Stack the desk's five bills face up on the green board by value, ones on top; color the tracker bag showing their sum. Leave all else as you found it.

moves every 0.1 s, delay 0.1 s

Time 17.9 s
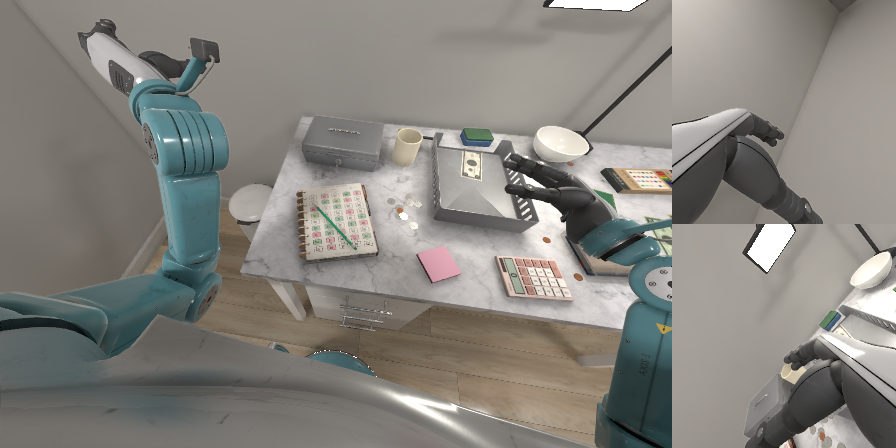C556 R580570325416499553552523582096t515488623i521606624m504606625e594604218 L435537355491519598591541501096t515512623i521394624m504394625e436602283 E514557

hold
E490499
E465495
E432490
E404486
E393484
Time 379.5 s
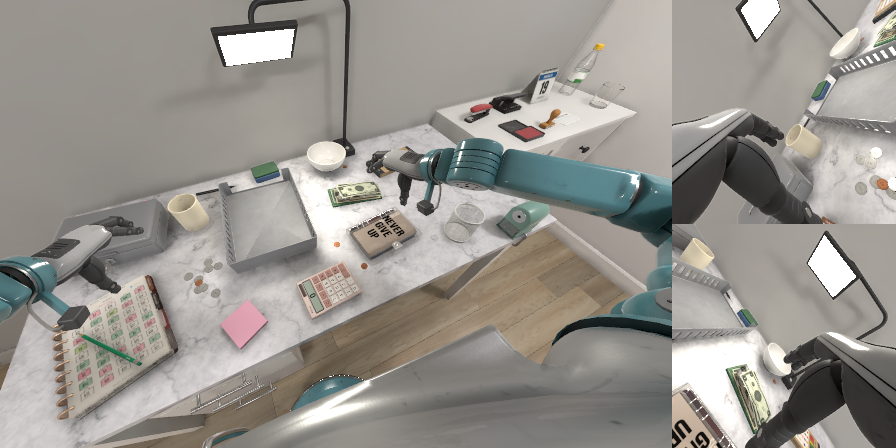C551 R534596360492594532436470571096t515488623i521605624m504606625e623555298 L399599308486594529499530404096t515512623i521395624m504394625e379559205 E480552

B492567491
B492569490
B492571490
B492572490
B491572490
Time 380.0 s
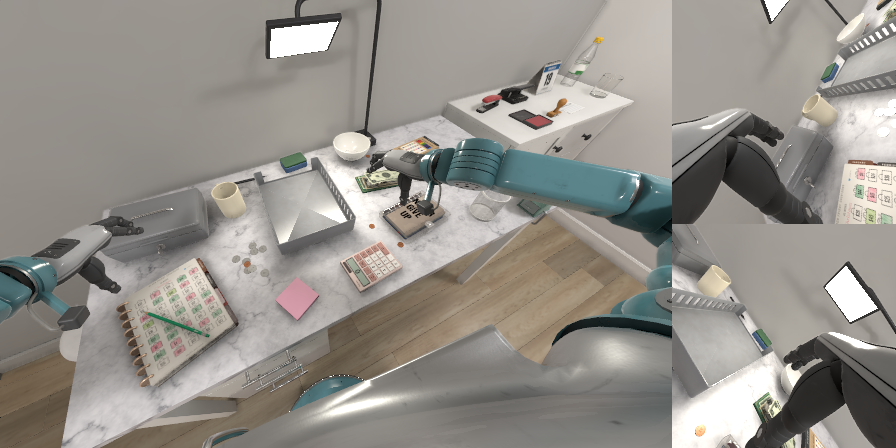C551 R534596360492594532436470571096t515488623i521605624m504606625e620555296 L399599308486594529499530404096t515512623i521395624m504394625e376559204 E480552

B491571490
B492571490
B492570491
B492568491
B492565491
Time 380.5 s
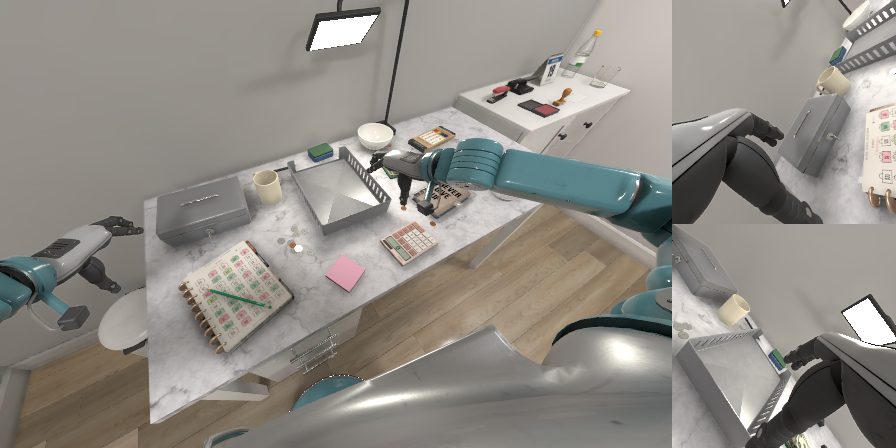C551 R535596360492594532436470571096t515488623i521605624m504606625e621555296 L399599308486594529499530404096t515512623i521395624m504394625e376559204 E480552

B493562491
B493559492
B493555492
B494551493
B494547494
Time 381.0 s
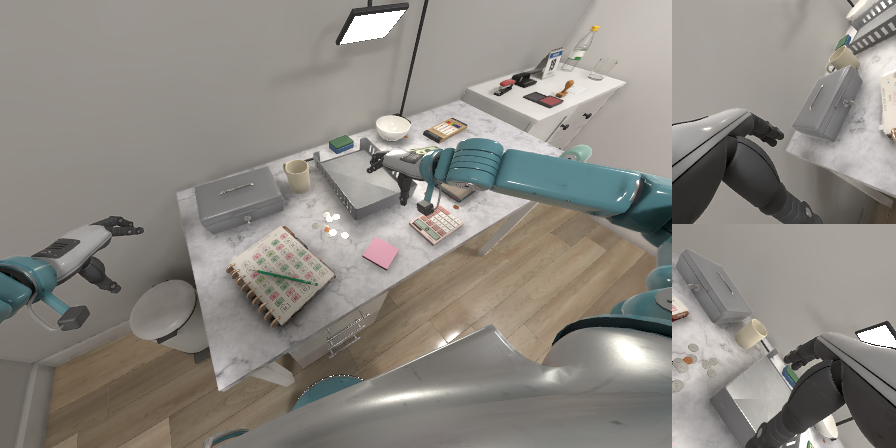C551 R535596360492594532436470571096t515488623i521605624m504606625e623555298 L399599308486594530499530405096t515512623i521395624m504394625e378559205 E480552

B495542494
B496536495
B496530496
L501500501 B497524496
B498519497
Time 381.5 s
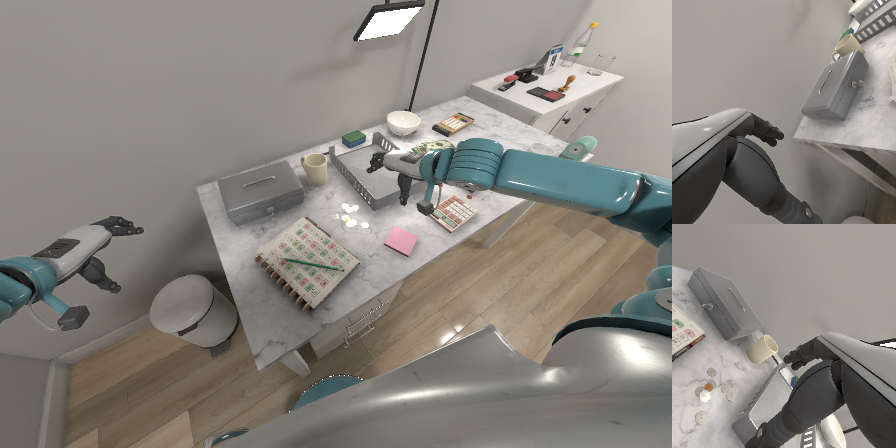C551 R534596360492594532436470571096t515488623i521605624m504606625e622555297 L399599308486594529499530404096t515512623i521395624m504394625e377559204 E480552

B499513498
B499506499
hold
hold
hold
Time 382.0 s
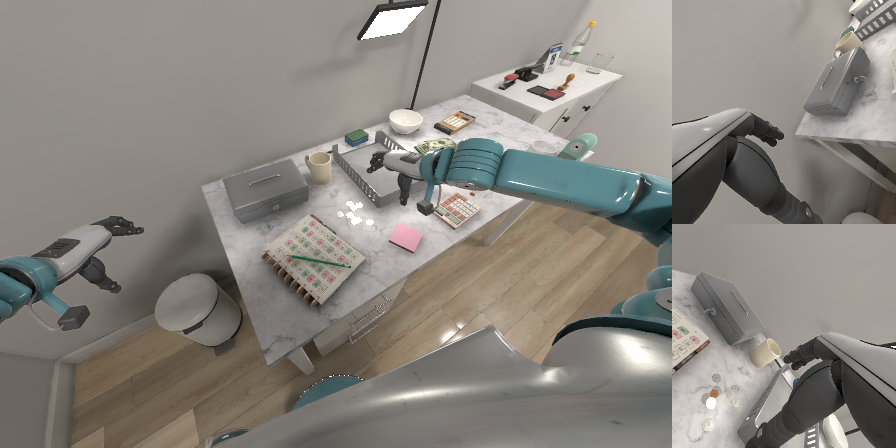C551 R534596360492594532436470571096t515488623i521605624m504606625e620555296 L399599308486594529499530404096t515512623i521395624m504394625e375560204 E480552

hold
hold
hold
hold
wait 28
R499501500499501500500
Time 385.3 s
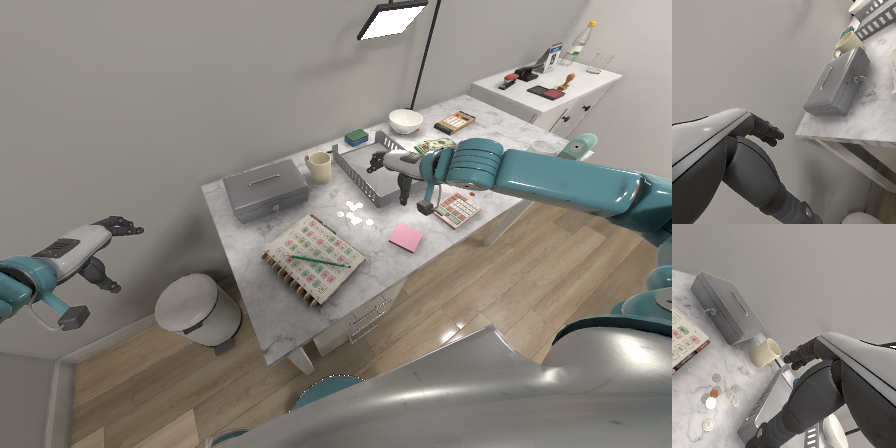C551 R534596360492594532436470571096t515488623i521605624m504606625e621555296 L399599308486594529499530404096t515512623i521395624m504394625e376560204 E480552

R496505500497502501500
R492510500494505503500
R486516500491508505500e487514511
R480521499488510505500e481517515
R473524496485512505500e475520519
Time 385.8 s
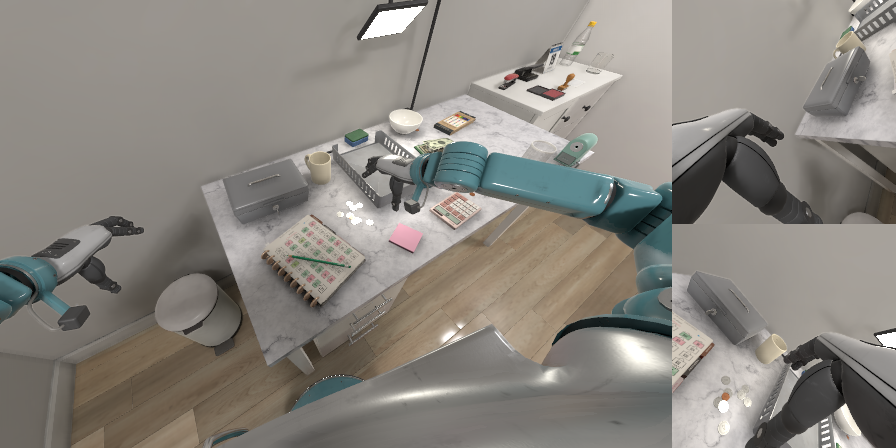C551 R530602359489597523444475579096t515488623i521605624m504606625e617559299 L399599308486594529499530404096t515512623i521395624m504394625e376560204 E480552

R467526493483514505500e468523521
R461527490483516505500e461523523
R455526486483516503500e455521524
R452524482484516500500e448517524
R451520479486516498500e443513523
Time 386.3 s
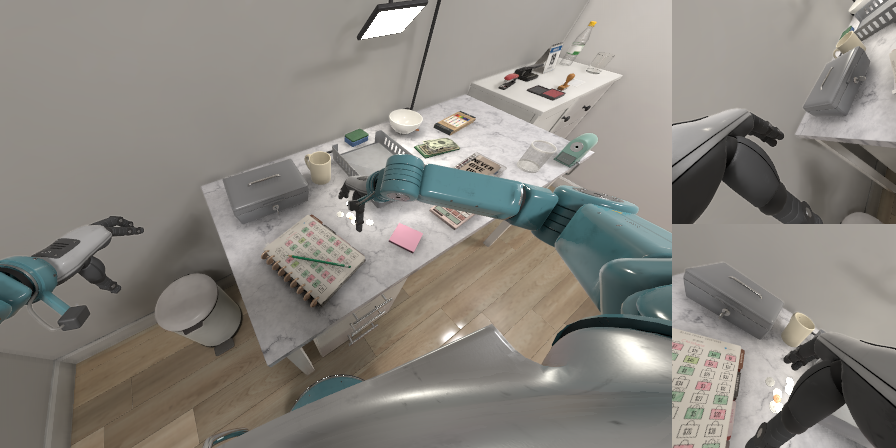C551 R510615353485599495469500595096t515488623i521605624m504606625e599570310 L399599308486594529499530404096t515512623i521395624m504394625e376560204 E480552

R451515477489516496500e441508520
R454509476492516494500e439503517
R458504476496515493500e440498513
R463500477500514493500e444495509
R469496480503513493500e448492505
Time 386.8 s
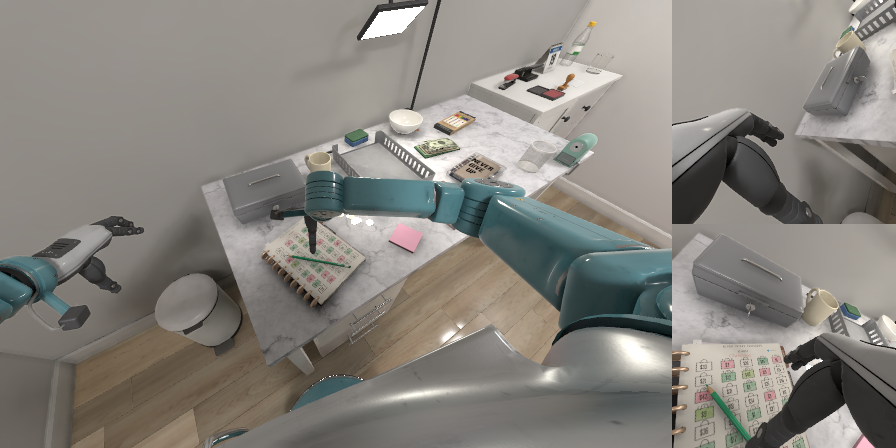C551 R486621340491598484498516599096t515488623i521605624m504606625e568574320 L399599308486594529499530404096t515512623i521395624m504394625e376560204 E480552

R474493483505512494500e454491502
R479492486506510495500e460490500
R484492489507507496500e468491499
R489493492506505497500e477493498
R493496495503503498500e486496498
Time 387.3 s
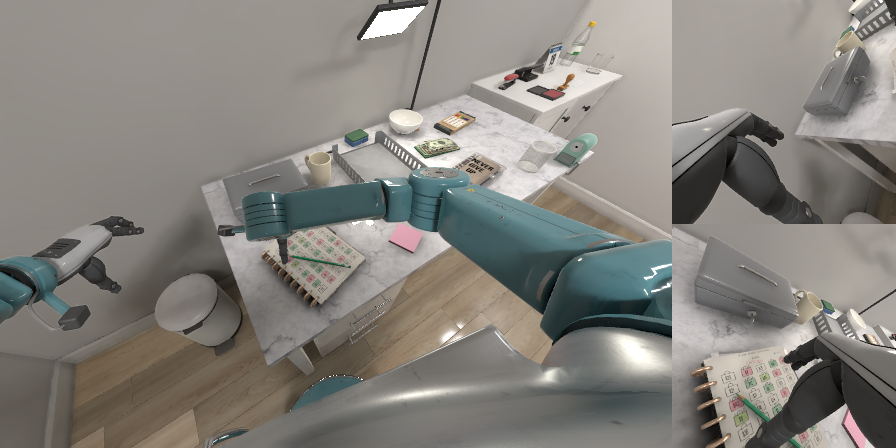C551 R475618332498600495517505598096t515488623i521605624m504606625e545569321 L399599308486594529499530404096t515512623i521395624m504394625e376560204 E480552

R497498498
hold
R500500500500500500500
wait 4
Ri499501500m500495501
Ri497500500m500472497
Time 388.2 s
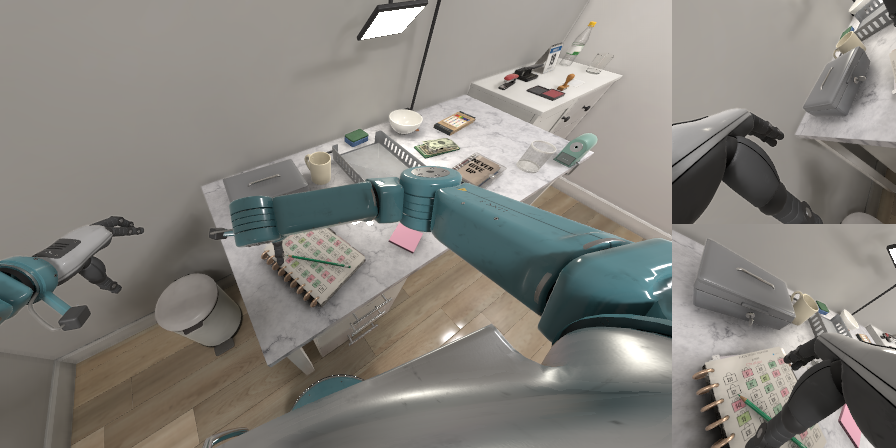C551 R474617331500600497519503598096t515488623i521605624m504606625e541568320 L399599308486594529499530404096t515512623i521395624m504394625e376560204 E480552

Ri495500499m501447477
Ri495501499m502447460
Rm502468455
Rm501489471
Rm500499489
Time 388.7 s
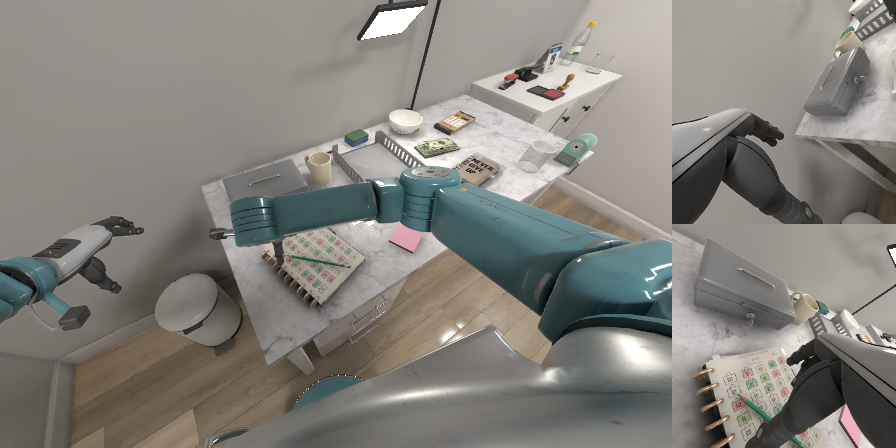C551 R474617331500600497519503598073t515488623i516606623m506544581e541568320 L399599308486594529499530404096t515512623i521395624m504394625e376560204 E480552

Rm500500496
hold
hold
R500507500t500501500i500495501
R500515500t500506501i500487502
R500522500t500512501i500483497
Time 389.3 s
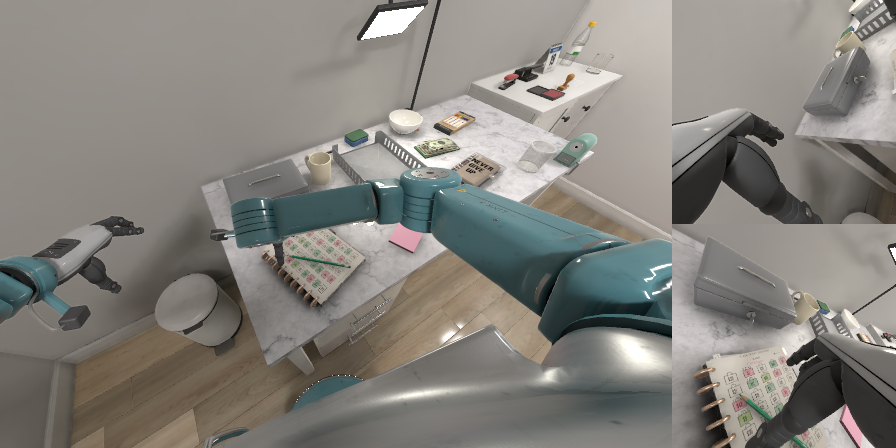C551 R474619332500600497519503598070t515489623i515603624m506544574e541569320 L399599308486594529499530404096t515512623i521395624m504394625e376560204 E480552

R500526500501500500500t500514500i500485493
R501523500t500513496i500487486
R500517500t500512489i501489486
R500509500t500512484i501490491
R500503500t500509486i501490496
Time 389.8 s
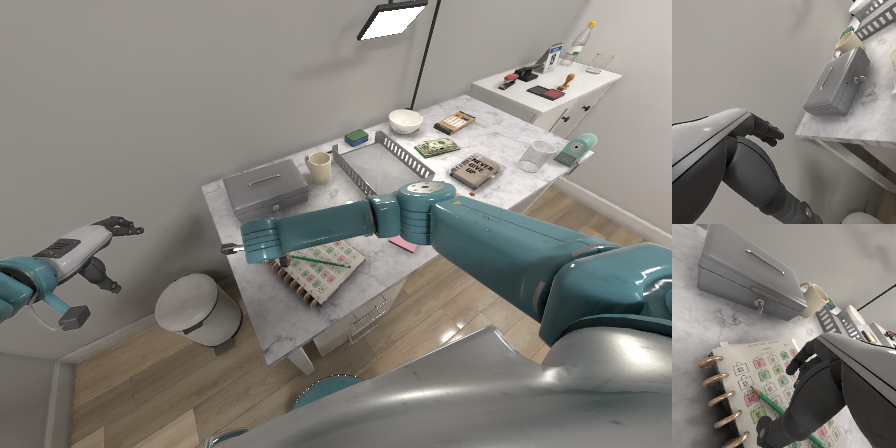C551 R474630332500600498520502598036t516510617i516577610m506544574e541574317 L399599308486594529499530404096t515512623i521395624m504394625e376560204 E480552

Rt501511492i501491499
Rt502510497
Rt502511499i501495500
Rt501506500i500499500
Rt500500499i501495498m500500499
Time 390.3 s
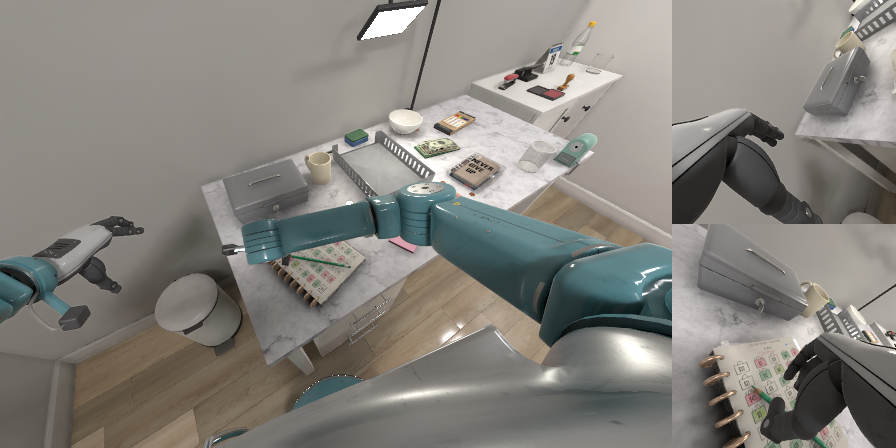C551 R474630332500600498519502598015t517526606i518566608m506544574e541574317 L399599308486594529499530404096t515512623i521395624m504394625e376560204 E480552

Rt499497500i500498500m500500501
Rt500501500m500500501
Rt500503500
Rt501504500
Rt500505499i501494498m500500499
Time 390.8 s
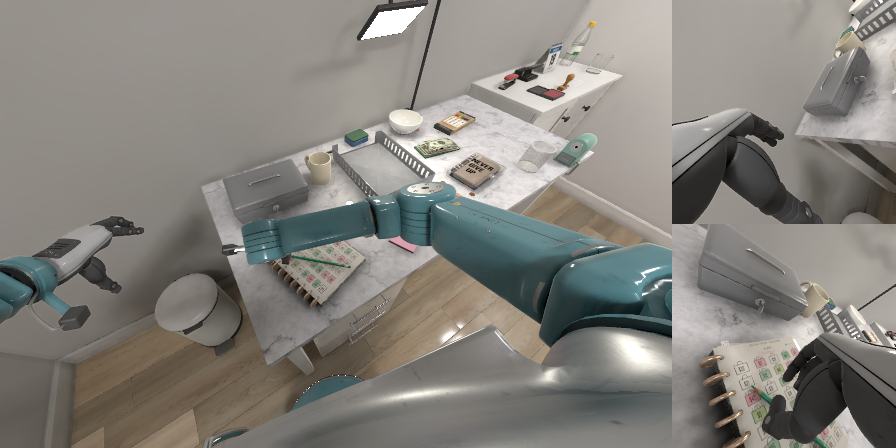C551 R474630332500600498520502598012t517527606i518565608m506544574e541574317 L399599308486594529499530404096t515512623i521395624m504394625e376560204 E480552

Rt501511495i502488494m500500497
Rt500502499i500498499m500499500
Rt500498501i499505502m500500501
hold
Rt500497502
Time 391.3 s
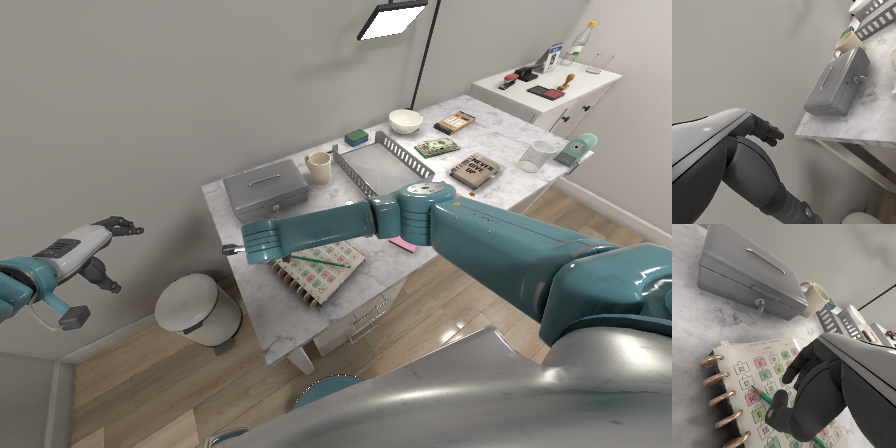C551 R474630332500600498520502598006t518532605i518562607m506543574e541574317 L399599308486594529499530404096t515512623i521395624m504394625e376560204 E480552

hold
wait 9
R501508501
R502516501e501504499
R502520501e501505498
R501519502
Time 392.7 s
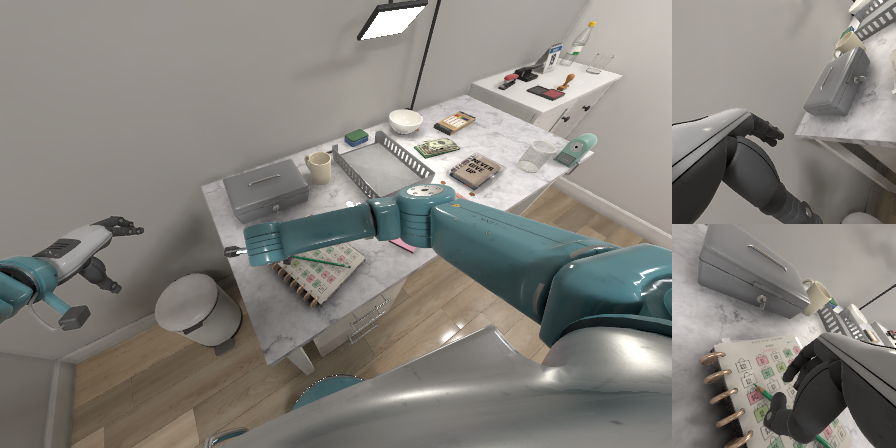C551 R474633332500600498520502598009t518530606i518564608m506544574e541575317 L399599308486594529499530404096t515512623i521395624m504394625e376560204 E480552

R501517501
R501514500
R500508500
hold
R500500500
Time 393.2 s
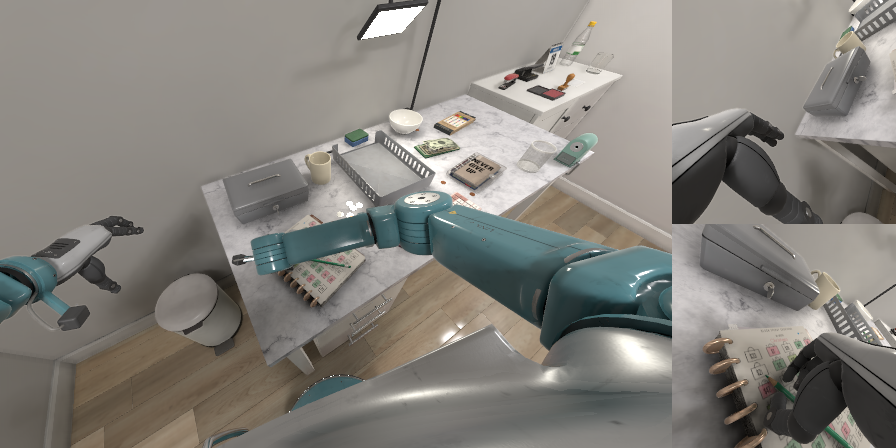C551 R474641332500600498519502598009t518530606i518564608m506544574e541578315 L399599308486594529499530404096t515512623i521395624m504394625e376560204 E480552

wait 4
R500501500
hold
R500502500
hold
R500502500
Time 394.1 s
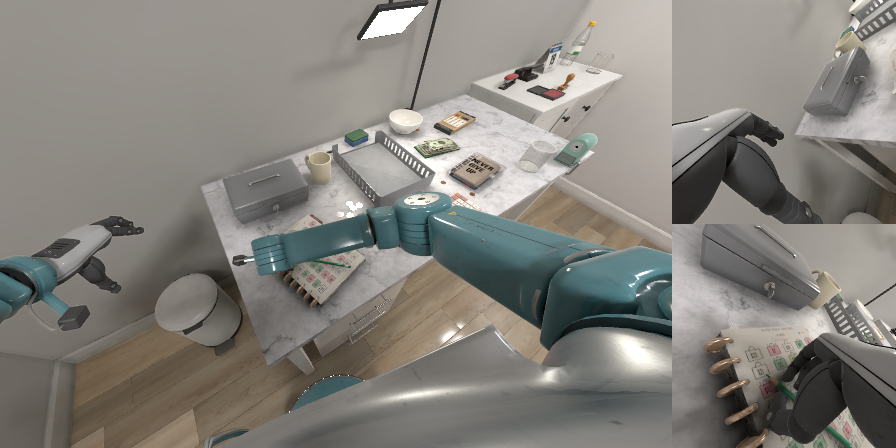C551 R475642332500600498520502598009t518530606i518564608m506544574e541578315 L399599308486594529499530404096t515512623i521395624m504394625e376560204 E480552

R500502500
R500502500
hold
R500502500
R500500500i500501501
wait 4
Ri499501501
hold
hold
R500501499499500500500t500505500i500496501
R500502499i501495500
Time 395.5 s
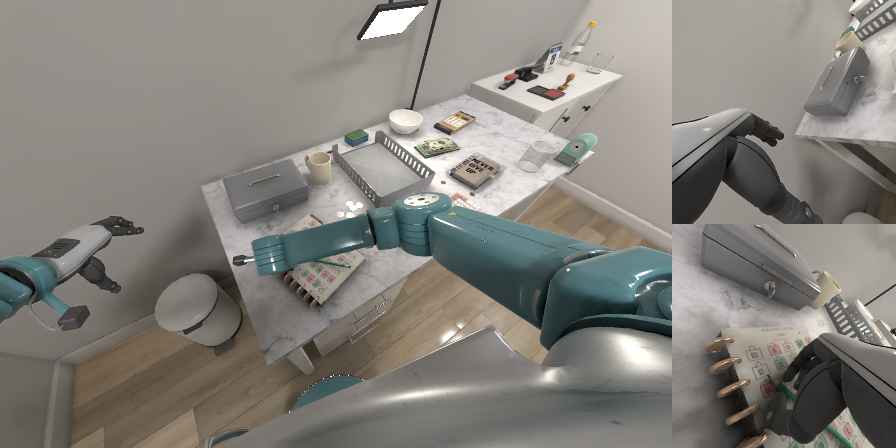C551 R474642332500600498519502598009t518530606i518564608m506544574e541578315 L399599308486594529499530405096t515512623i521395624m504394625e376560204 E480552

Ri501495500
Rt500502500i501495500
Ri500495500
Rt500501500i500495500
Rt500502500i500496501
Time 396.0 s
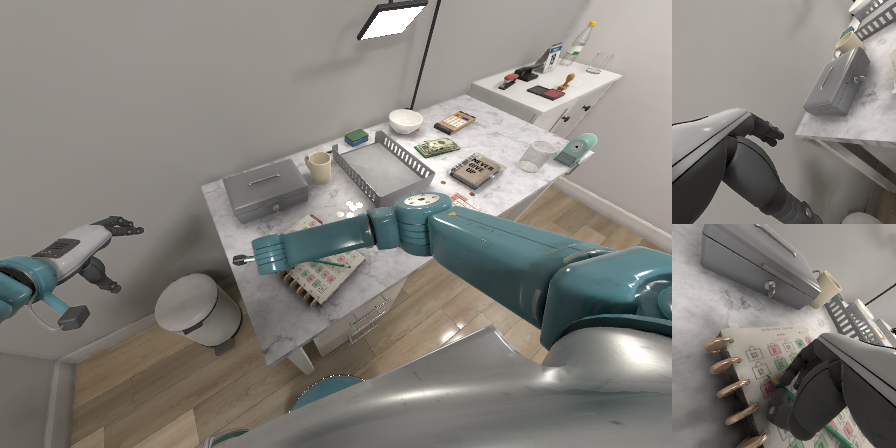C551 R474642332499600498520502598000t518535607i519556607m506544574e541578315 L399599308486594529499530404096t515512623i521395624m504394625e376560204 E480552

Rt500503500i501496501
Rt500502498i500497499
Rm500500499
Rt500504498i500496498m500500498
Ri501496498m500500498
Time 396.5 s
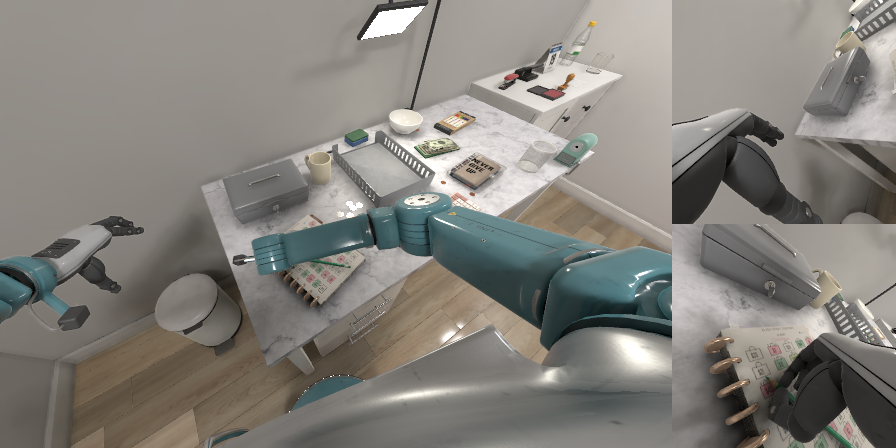C551 R474642332499600498520502598000t517536606i519554607m506544574e541578315 L399599308486594529499530404096t515512623i521395624m504394625e376560204 E480552

Rt501505498i501495498m500500498
Rt501505498m500500498
Rt501506497i501494497m500500498
R499498499
R500493499t501507497i501493496m500500499 Lt500496502i500501501m500501500
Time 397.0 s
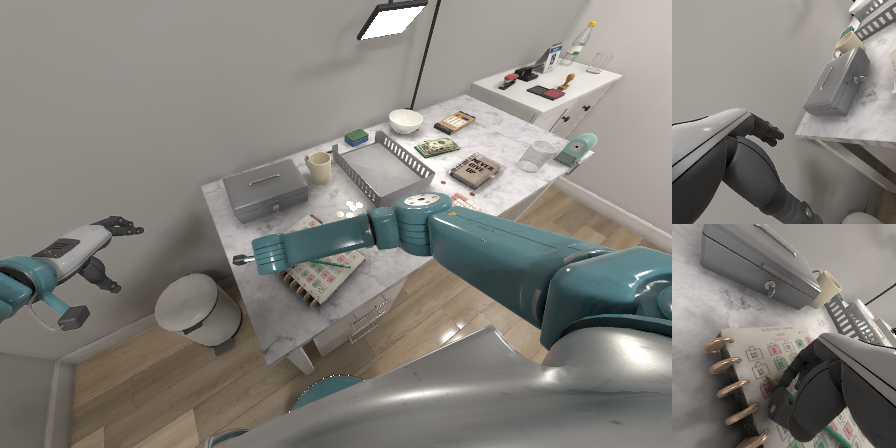C551 R474642332499600498520503598000t518537606i519554608m506544570e541578315 L399599308486594529499530404096t515512623i521395624m504394625e376560204 E480552

R500485500 L506502503499501500500t500487502i500506501m500507500
R500479500t501508496i502492495m500500499 L516504507498503500500t500484502i500511501m500512500
R505478502500494496500 L527508513497506501500i500513501m500512500
R514480503500486491500t501509495i502491494m500500499 L537511518496508501500t500497500i500505500m500510500
R521487504500480487500 L544513522495509501500t500498500i500504500m500505500
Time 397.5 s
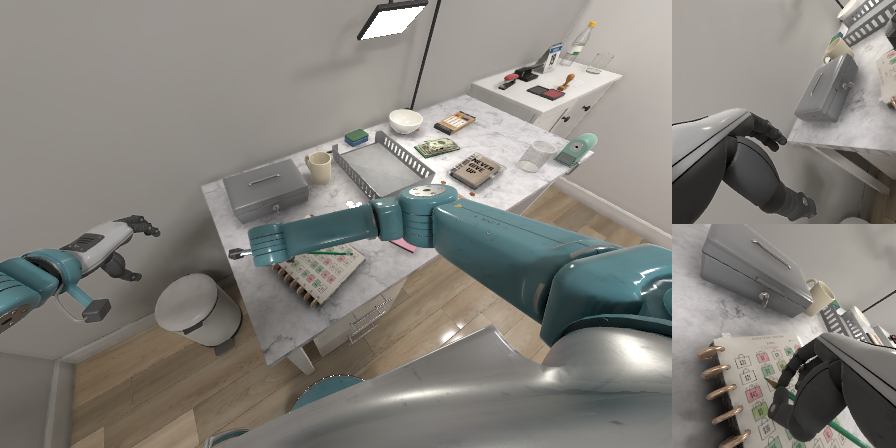C551 R476633333503600498514502599000t518537606i521554608m506544569e543575317 L407602312487595527493526404075t515497625i521408626m504406625e377565209 E480552

R524494505500477484500t501510495i500490493m500500499e516482512 L548513523495509501500t500499500i501500500m500500499
R525499505500476484500e516482511 L548514523495510502500t500487500i500508501m500503500
R524499504500476484500t502511494i500489493m500500499 L548514523495510502500t500500499i500502500m500501500
R525500504500476484500 L548514523494510501500t500491500i500507500m500505500
R525499504500476484500t502512493m500500499 L548514523494510501500t500506499i500498499m500500501
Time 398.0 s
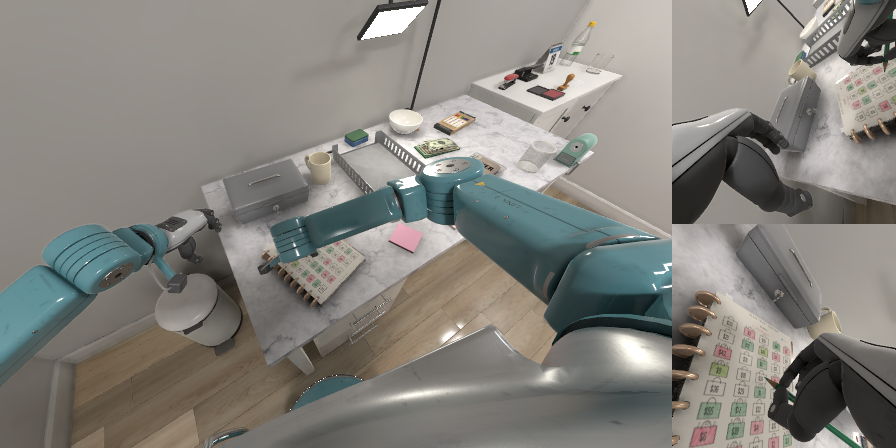C551 R490630335531595506472503596000t518537606i519553608m507544568e551567323 L432609324489597520475516404065t515491625i521413626m504411625e387578232 E480552

R525499504500477484500t502513493i503488492m500500499 L547514523495510501500m500499500
R525500503500477484500 L547513522495509501500t500506500
R525500503500476484500t502514492i503487491m500500499e517483506 L548513522495509501500e531501537
R526500504500476484500e517481506 L548514523495510501500
R526500504500476484500t502515491i503486490m500500499 L542521520496509501500
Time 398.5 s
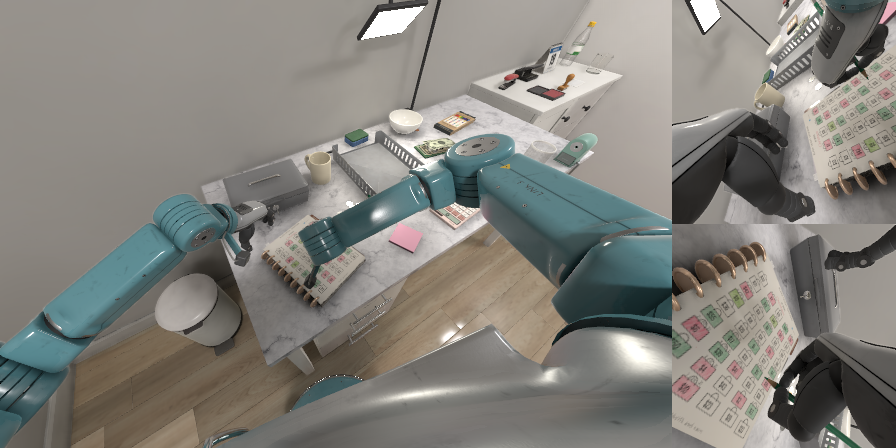C551 R506629338551581528433518572000t518537606i519553608m507544567e562557327 L460617338489599511457505410070t515496625i521411625m504410625e407582257 E480552

R526500503500477485500 L533531516497507500500
R522504502500480487500t502516490i503485489 L520536509498504500500
R517509502500484489500 L508536504
R511513502500490493500 L501528501
R505514501500495497500t502518489i503484488m500501499 L499518499
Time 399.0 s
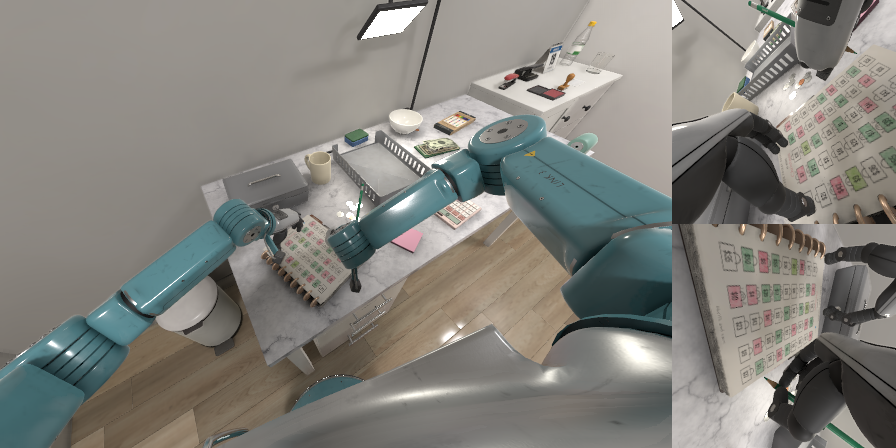C551 R516632340556569546419534547000t518537606i519553608m507544566e569553327 L469634342489599507451501413070t515496625i521411625m504410625e418586261 E480552

R502511500 L500512499
Ri504483487m500501498 L500511500
Rt503519488i504482487 L499507500
hold
Rt503520487i504482486
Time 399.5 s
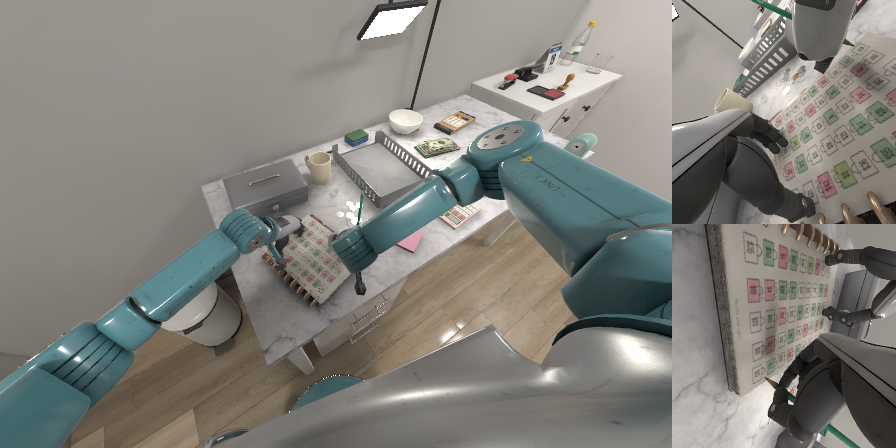C551 R517635340555569547418534546000t518537607i519553608m507545564e569555327 L470637342489599508451501413071t515496625i521411625m504410625e418588260 E480552

L499503500t500499500
Rt503521486i505481485m500500499
R501502500
R502504499
R502504499
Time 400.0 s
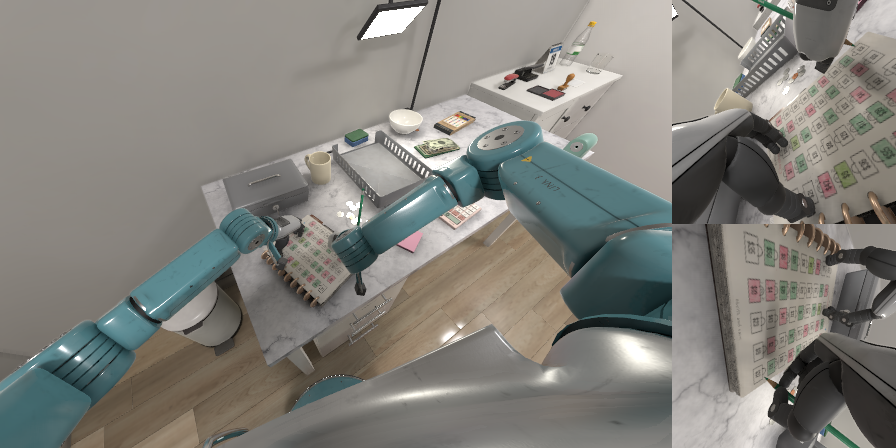C551 R517635340555569547418534546000t518537607i519553608m507545563e569555327 L470637342489599508451501413071t515497624i521411625m504410625e418588261 E480552

Lt500498500
hold
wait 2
R500501500e497498501 Lt501497500
R500503500
R500503500
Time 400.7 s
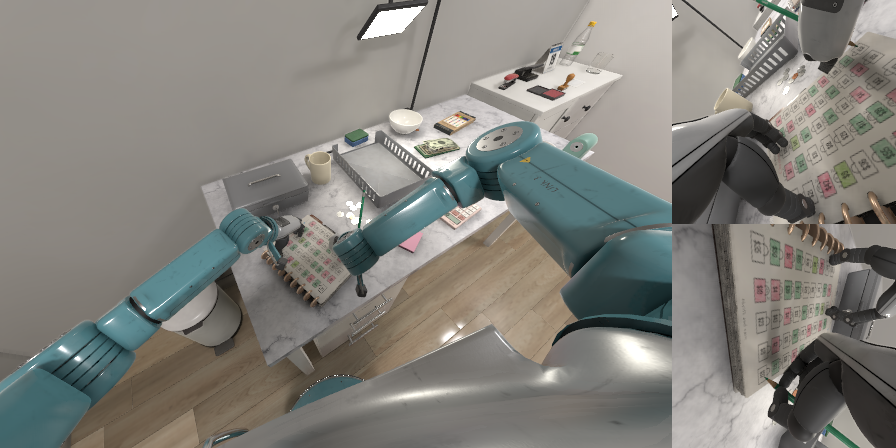C551 R517636340555569547418534546000t518537607i519553608m507545563e569555327 L470637342489599508451501413071t515497624i521411625m504410625e418588261 E480552

R500503500
hold
L499503500
hold
Lt501496500
hold
Lt501496501
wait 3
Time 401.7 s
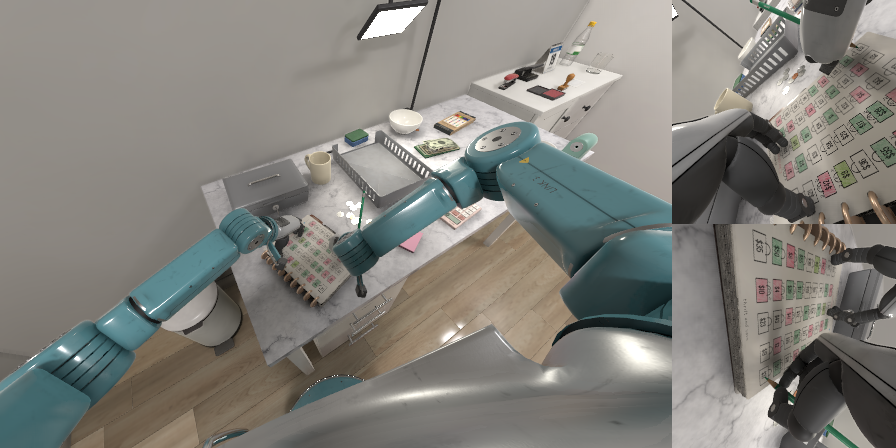C551 R517637340555569547418534546000t518537607i519553608m507545563e569555327 L469637342489599507451501413071t515496625i521411625m504410625e418588261 E480552

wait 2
R501501503
R503501504
R504500502
R505500499
R501500500
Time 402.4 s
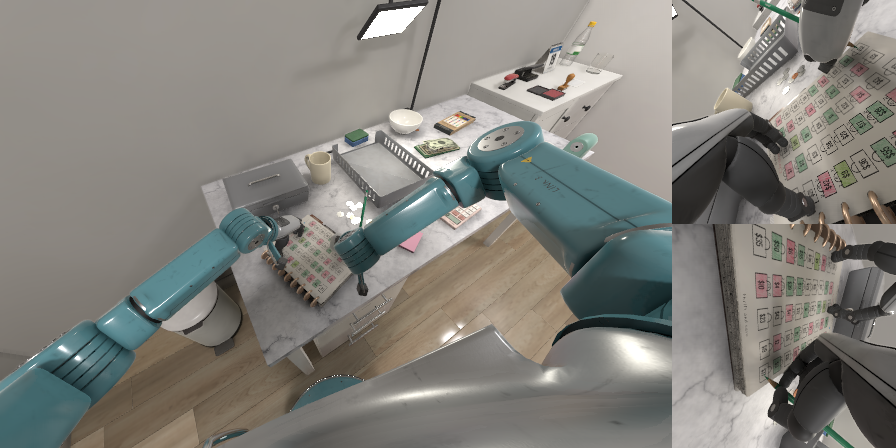C551 R518637341555569546418534546000t518537607i519553608m507545563e570555327 L470637342489599507451501413070t515496625i521411625m504410625e418587261 E480552

R497499503
R494500505 Lt501496500
R494501505
R498502500
R502501497
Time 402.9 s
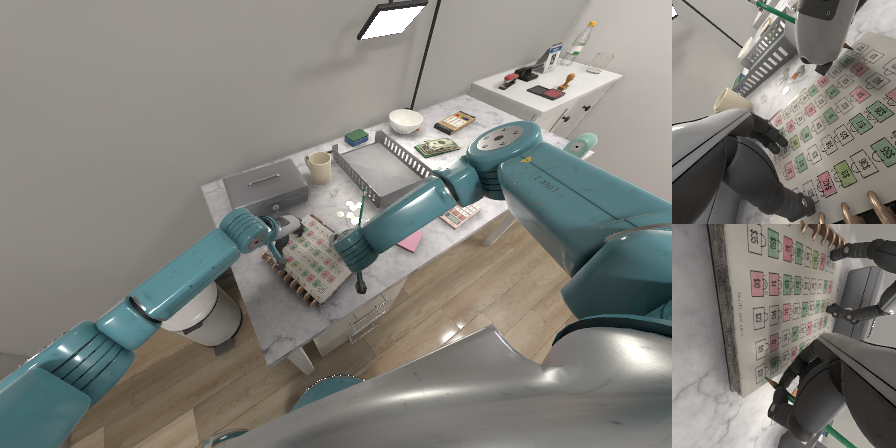C551 R517637342556569547418534546000t518537607i519553608m507545563e569555327 L469637342489599507451501413071t515496624i521411625m504410625e418587261 E480552

R505501495 Lt500496500
R505501495
R502500499
R497499503
R494500505
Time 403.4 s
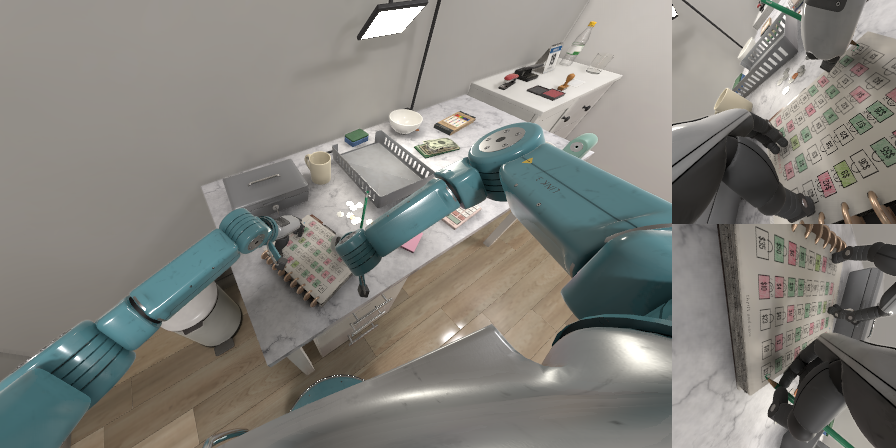C551 R518637340555569546418534546000t518537607i519553608m507545563e570555327 L469637342489599508451501413071t515496624i521411625m504410625e418588261 E480552

R494501505
R499502501
R503501498
Lt501495500
hold
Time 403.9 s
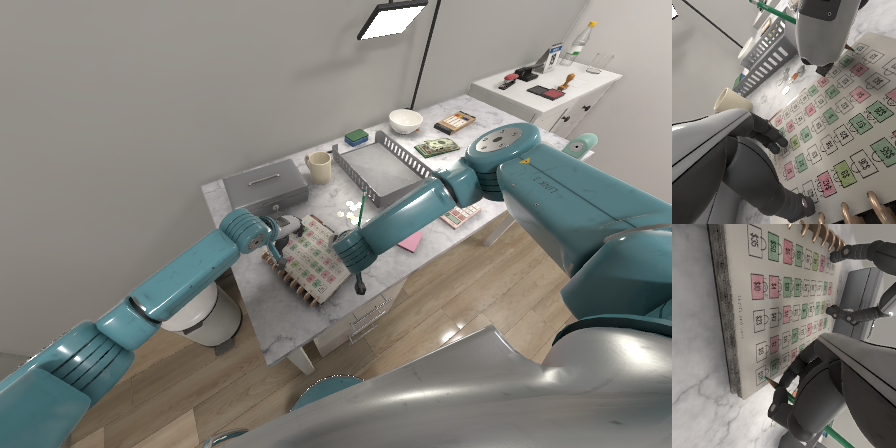C551 R517637341555569547418534546000t518537607i519553608m507545563e569556327 L470637342489599508451501413071t515496624i521411625m504410625e418588261 E480552

hold
R503501501
R505501501i505480484
R507501498 Li501500501
R507500496e503497500
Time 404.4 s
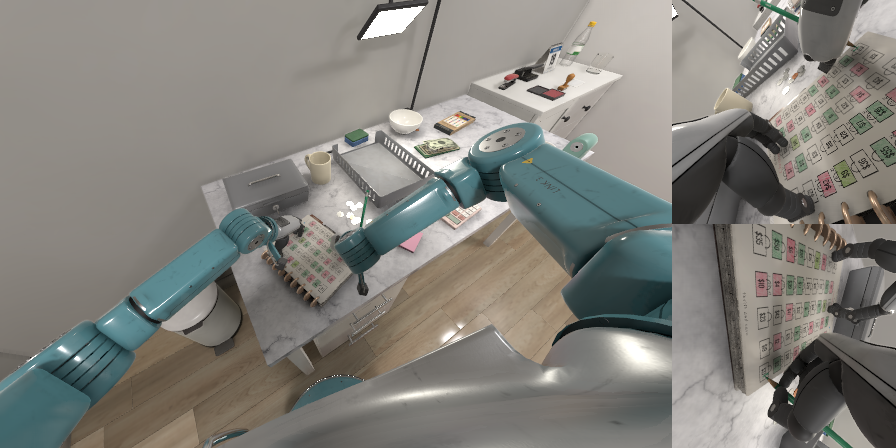C551 R518637341555569546418534546000t518537607i519553608m507545563e570556327 L469637342489599508451501413070t515495624i521411625m504410625e418588261 E480552

R501499500 Lt500497501
R495499505
R491500507
R492502507 Li500500499
R498502502 Li500497499
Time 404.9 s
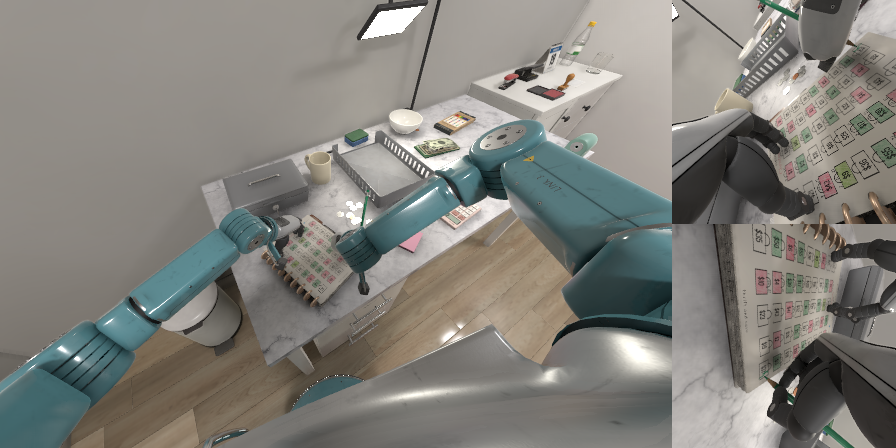C551 R518637342555569547418534546000t519537607i519553608m507545563e570555327 L470637342489599508451501413069t515494625i522411626m504410625e418588260 E480552

R505501496 Lt500494500i499501500m500503500
R508501492 Lt500502500i499500500m500501500
R507500493
R501499499 Lm500499500
R495499505 Lt501503499
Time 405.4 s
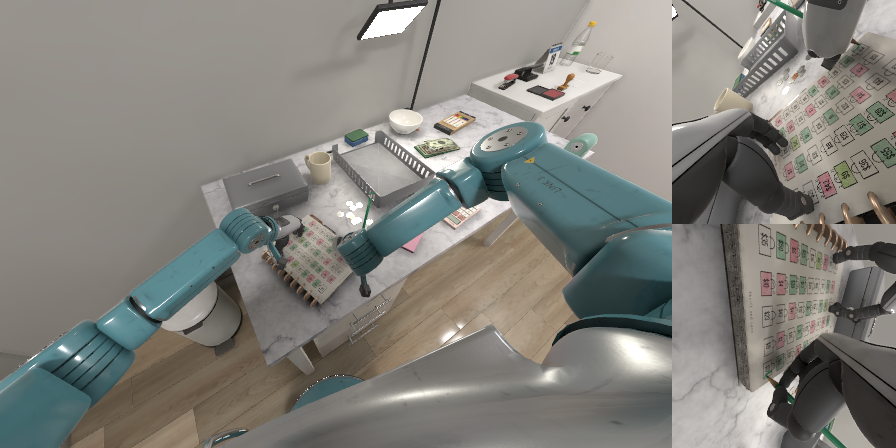C551 R520637340555569547418534546000t519537607i519553608m507545563e571555327 L470637342489599508451501413068t515494625i521411626m504412625e418588261 E480552

R491500508
R492501507
R498501501
R505501495
R508501492 Lt501503500
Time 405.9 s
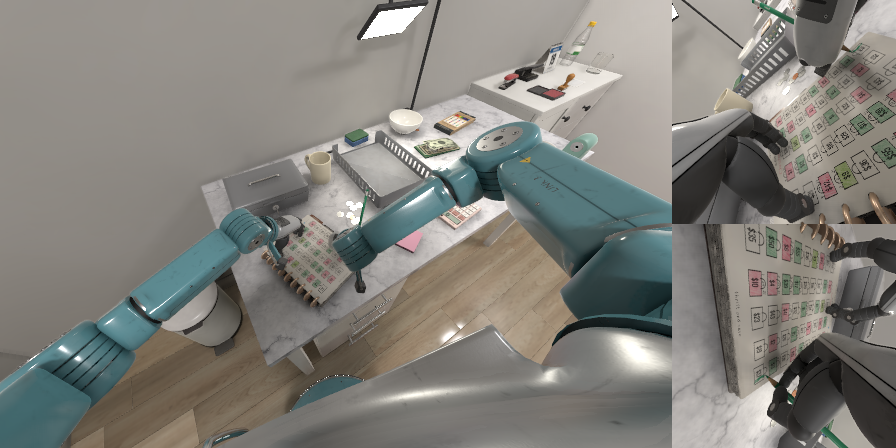C551 R517637342555569547418534546000t519537606i519553608m507545563e570555327 L470637342489599508451502413069t515495624i521410625m504411625e418588260 E480552

R507501493 Li501500500
R501500499
R495499504e494496502 Lt501503501
R492500507 Li500501500
R492501507
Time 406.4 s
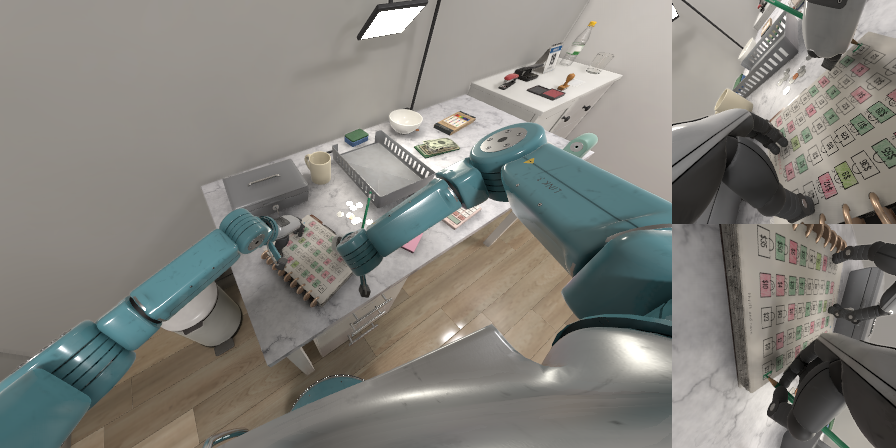C551 R519637340555569546418534546000t519537606i519553608m507545563e570555327 L470637342489599508451502413070t515496624i521410625m504411625e418588260 E480552

R498502502
R504501495
R508501492i505480482
R508501493
R502500499
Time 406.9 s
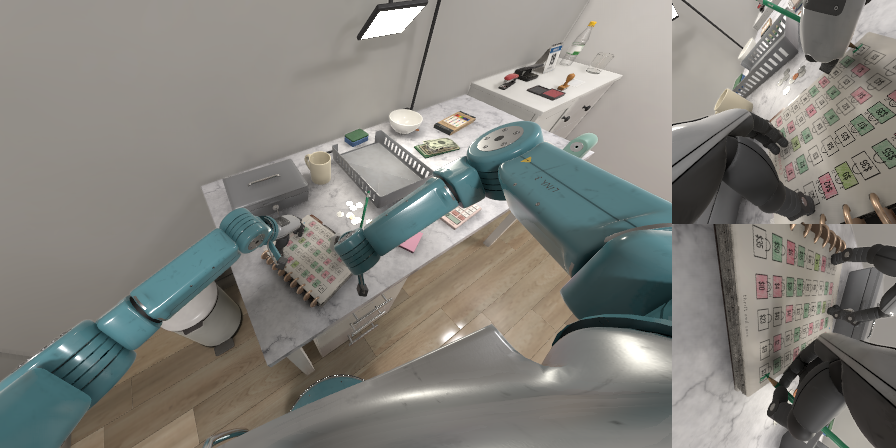C551 R518637340555569547418534546000t519537606i519553608m507545563e570555327 L470637342489599508451501413069t515495625i521411625m504411625e418587261 E480552

R495499504 Lt501503499
R491500507
R492501507
R498501502 Li500499500
R504501496t501520488
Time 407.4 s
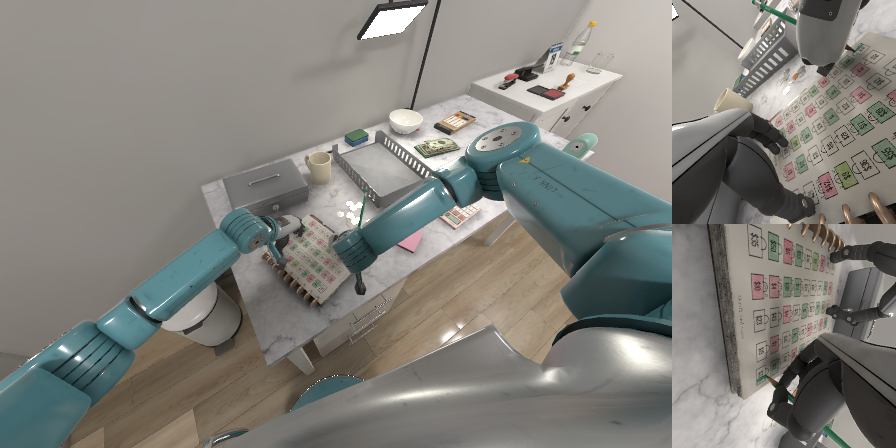C551 R517637341556569546418534546000t519537606i519553608m507545563e569555327 L470637342489599508451501413070t515496624i521411625m504411625e419588261 E480552

R508501492
R508501492
R502499499
R495499505 Lt501501500
R491500508
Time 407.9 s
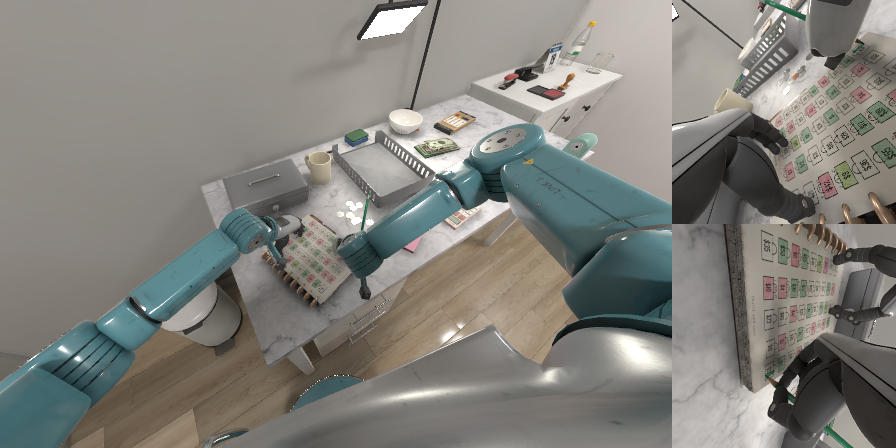C551 R519637339555569546418534546000t518537606i519553608m507545563e571556327 L470637342489599508451502413071t515496624i521411625m504411625e418588261 E480552

R492501507 Li499499500
R498501501e496498501
R504501495 Lt500501501
R508501492
R508501493
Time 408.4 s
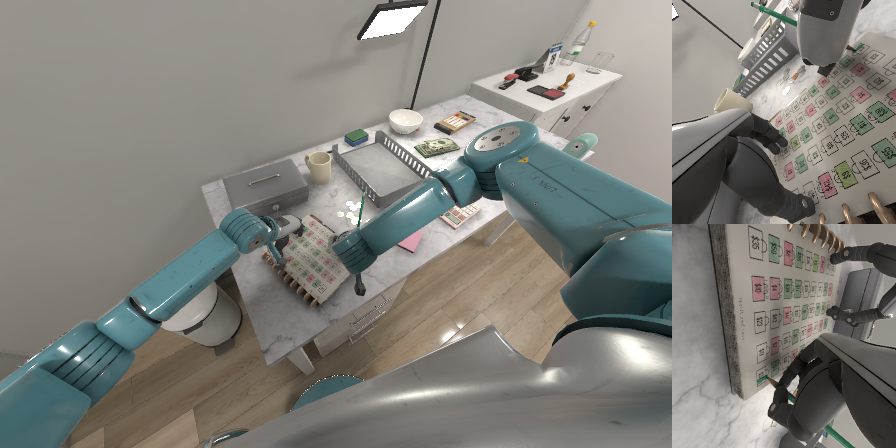C551 R517637340555569547418534546000t518537606i519553608m507545563e569555327 L470637342489599508451501413071t515496624i520410625m504411625e418588261 E480552

R502499499 Li501501500
R495498504
R491500508i505479481
R492502507
R498502502 Lt501501499
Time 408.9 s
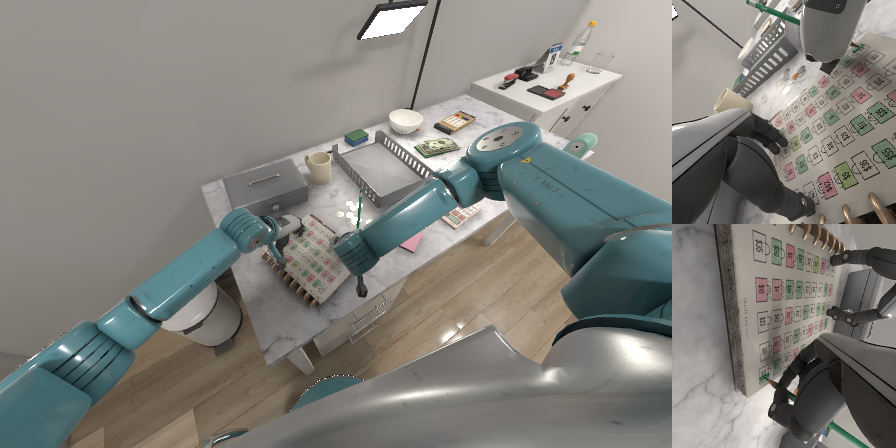C551 R517637341556569547418534546000t518537606i519553608m507545563e568555327 L470637342489599508451501413070t515496625i521411625m504411625e419587261 E480552

R504501495
R508501492
R507500493
R501499499
R495499504
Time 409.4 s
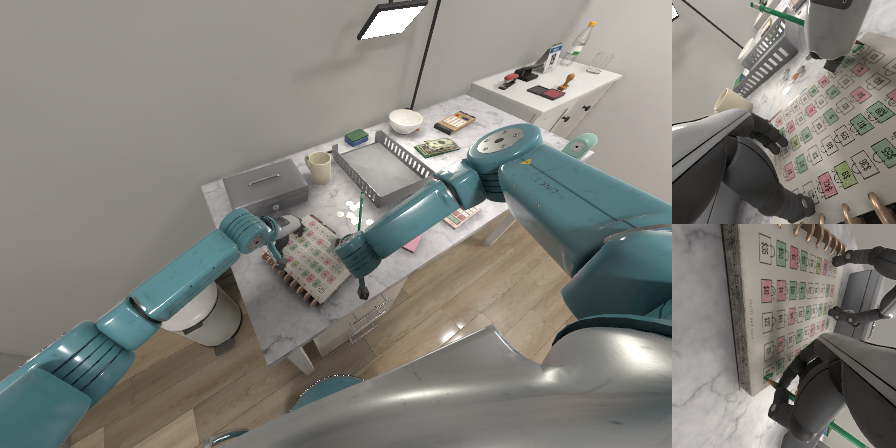C551 R519637339555569547418534546000t518537606i519553608m507545563e570556327 L470637342489599508451502413070t515496624i521411625m504411625e418588261 E480552

R491500508
R492501507
R498502502
R504501496e501498500 Lt501500501i499500500
R505501495
